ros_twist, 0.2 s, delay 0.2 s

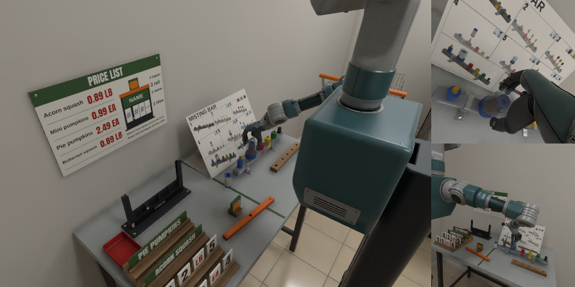R 468 -394 126, -1 0 -100, 97 -23 -1, 56, tips 15 11 125, 24 82 125, 6 82 126, -10 40 66, -22 39 60. Base. Camera -9 523 833, 49 -66 -57, -80 -60 0

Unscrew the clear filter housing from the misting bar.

twist: {linear: {x: 0.004, y: 0.003, z: 0.000}, angular: {x: -0.01, y: -0.04, z: -2.03}}
gripper: {position: 0.057}
thumb: {thumb_x: 0.000, thumb_y: 0.000, thumb_z: 0.000}
index: {index_x: 0.000, index_y: 0.000, index_z: 0.000}
middle: {middle_x: 0.000, middle_y: 0.000, middle_z: 0.000}
ring: {ring_x: 0.000, ring_y: 0.000, ring_z: 0.000}
little: {little_x: 0.000, little_y: 0.000, little_z: 0.000}
cmd_vel: {linear: {x: 0.000, y: 0.000}, angular: {z: 0.00}}
